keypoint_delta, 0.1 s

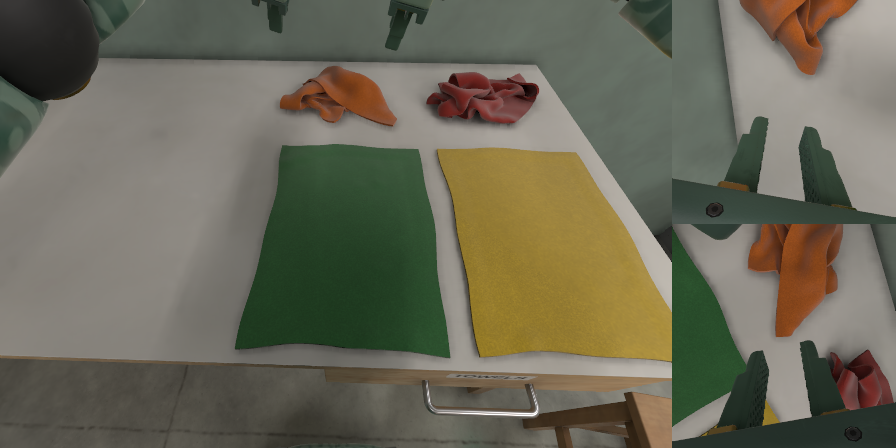R 92 210 516, -10 90 41, 22 -39 90, 27. L -93 204 564, -18 84 52, -22 48 -85, 27. Base. Head 0 54. Camera 1227, 0 81 58, 100 0 0

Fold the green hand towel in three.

R500500500 L500500500 B499494498 E500501
